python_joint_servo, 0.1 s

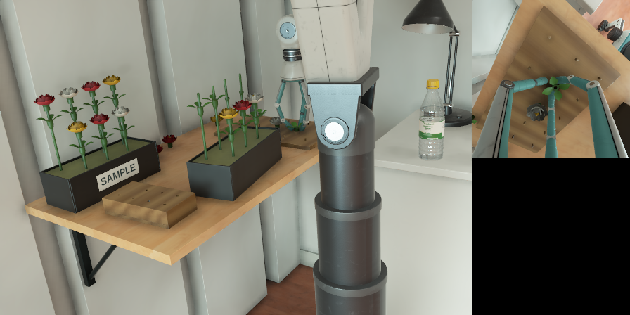R joints 72 96 -106 96 -92 55 96, 300 -557 25, 0 0 -100, 9 100 0, 21, tips 0 -16 200, 15 8 200, -16 9 200. Torso joints 508. Base. Camera -235 845 498, 45 -82 -35, -89 -44 -10
arm.servo_j([1.250, 1.678, -1.853, 1.683, -1.614, 0.967, 1.680])
arm.gripper.move(0.021)
arm.move_thumb(0.000, -0.016, 0.200)
arm.move_index(0.015, 0.008, 0.200)
arm.move_middle(-0.016, 0.009, 0.200)
torso.move(0.508)
base.move(0.000, 0.000, 0.000)

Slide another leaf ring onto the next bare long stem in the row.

arm.servo_j([1.250, 1.678, -1.851, 1.689, -1.619, 0.970, 1.688])
arm.gripper.move(0.011)
arm.move_thumb(0.000, -0.010, 0.200)
arm.move_index(0.010, 0.005, 0.200)
arm.move_middle(-0.012, 0.007, 0.200)
